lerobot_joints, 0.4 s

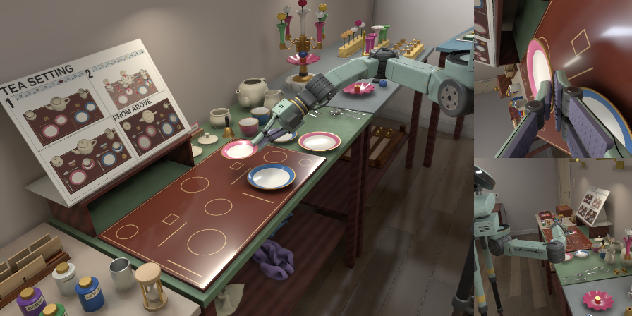R joints 40 90 -86 125 -125 43 134, 708 328 96, 47 73 -50, -28 -42 -87, 3. Torso joints 544. Base. Camera 101 1201 643, 54 -69 -49, -81 -58 -9
{"j1.pos": 40.0, "j2.pos": 89.7, "j3.pos": -86.4, "j4.pos": 124.8, "j5.pos": -124.9, "j6.pos": 42.6, "j7.pos": 133.8, "grip.pos": 2, "t1.pos": 544.4, "forward.pos": 0.0, "left.pos": 0.0, "turn_left.pos": 0.0}

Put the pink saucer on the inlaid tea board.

{"j1.pos": 40.2, "j2.pos": 89.5, "j3.pos": -86.3, "j4.pos": 125.0, "j5.pos": -125.2, "j6.pos": 42.5, "j7.pos": 133.9, "grip.pos": 0, "t1.pos": 544.5, "forward.pos": 39.9, "left.pos": 63.1, "turn_left.pos": 2.6}
